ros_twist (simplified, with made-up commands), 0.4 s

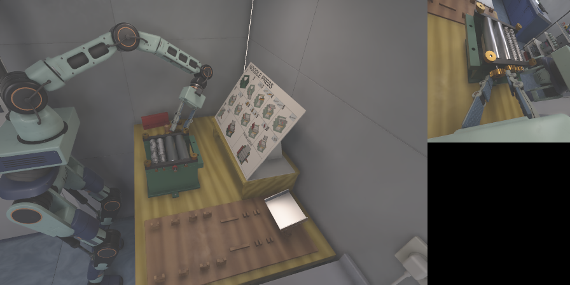R 501 27 137, -52 -58 -62, -77 0 64, 37. Base. Camera 403 -780 700, 24 75 -62, 96 -28 4

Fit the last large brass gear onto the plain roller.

twist: {linear: {x: 0.001, y: -0.008, z: 0.000}, angular: {x: 0.00, y: 0.00, z: 0.00}}
gripper: {position: 0.026}
cmd_vel: {linear: {x: 0.000, y: 0.000}, angular: {z: 0.000}}
